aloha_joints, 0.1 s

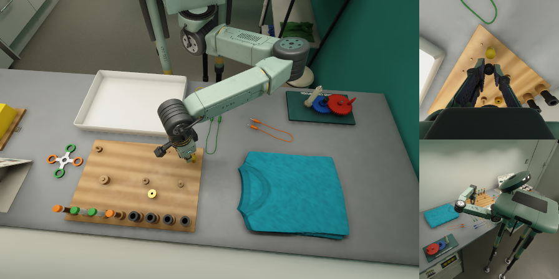R joints -36 104 84 117 75 88 -5, 614 -179 84, 0 0 -100, 97 23 0, 18. Torso joints 620. Base. Camera 875 -183 720, -42 14 -90, 33 95 0
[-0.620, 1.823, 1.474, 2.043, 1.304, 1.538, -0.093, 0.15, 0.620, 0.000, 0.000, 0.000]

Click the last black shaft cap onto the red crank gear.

[-0.769, 1.847, 1.384, 2.080, 1.237, 1.595, -0.003, 0.00, 0.620, 0.000, 0.000, 0.000]
